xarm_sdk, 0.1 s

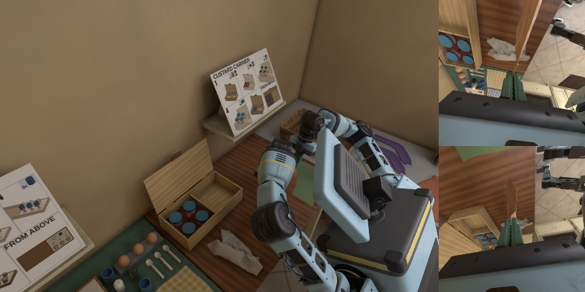R 465 -135 296, 0 33 -94, -100 0 0, 2. L 465 108 298, 0 34 -94, -100 -1 -1, 2. Base. Camera 132 733 1141, 51 -57 -65, -74 -67 0
right.set_servo_cartesian([465.0, -135.0, 296.3, -179.9, 19.6, -90.0])
right.set_gripper_position(14)
left.set_servo_cartesian([465.2, 107.6, 297.9, -179.5, 19.7, -89.3])
left.set_gripper_position(13)
base.move(0.0, 0.0, 0.0)

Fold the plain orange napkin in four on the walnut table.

right.set_servo_cartesian([464.5, -136.7, 293.5, -179.8, 19.5, -90.1])
right.set_gripper_position(0)
left.set_servo_cartesian([464.6, 109.8, 295.0, -179.6, 19.8, -89.4])
left.set_gripper_position(1)
